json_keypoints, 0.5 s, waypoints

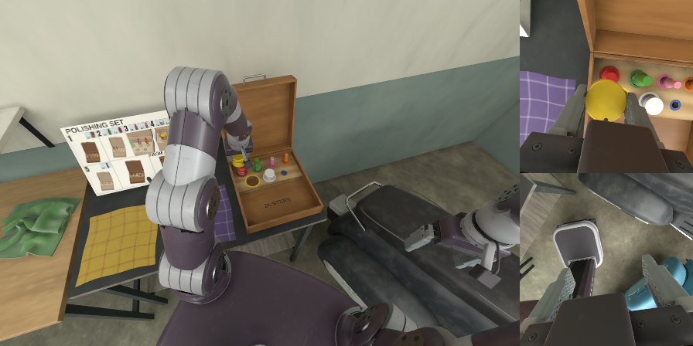R 283 -302 303, 0 0 -100, 0 -100 0, 94. L 485 296 181, 27 21 -94, 56 -83 -2, 53. Base. Head 21 54. Camera 10 26 801, 55 21 -81, 36 -93 0
{"right": {"points": [283.1, -301.7, 423.2, 282.9, -244.8, 303.1, 282.9, -358.8, 303.2]}, "left": {"points": [452.5, 271.3, 293.9, 505.7, 266.2, 180.4, 465.1, 326.7, 182.1]}, "base": [0.0, 0.0, 0.000], "head": [0.363, 0.936]}

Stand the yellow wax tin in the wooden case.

{"right": {"points": [282.8, -302.2, 423.1, 282.7, -245.1, 303.1, 282.7, -359.1, 303.1]}, "left": {"points": [460.1, 210.2, 239.8, 511.6, 227.2, 128.2, 461.5, 265.3, 128.7]}, "base": [0.1, -0.1, 0.000]}
